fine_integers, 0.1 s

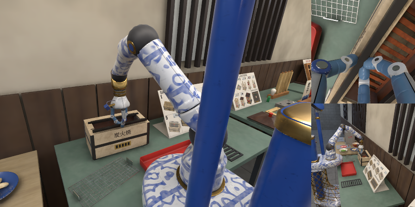R 525 87 168, -5 1 -100, 100 -6 -6, 6, tips 0 -18 147, 6 5 145, -5 5 146. Base. Camera -245 400 625, 77 -51 -38, -54 -84 5
52498,8678,16793,-22494,-21279,507,569,0,-1769,14656,628,494,14482,-477,491,14559,0,0,0

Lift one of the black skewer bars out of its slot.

52599,8655,16367,-22452,-21255,484,0,0,-177,13887,-862,-484,13405,1099,-607,13303,0,0,0
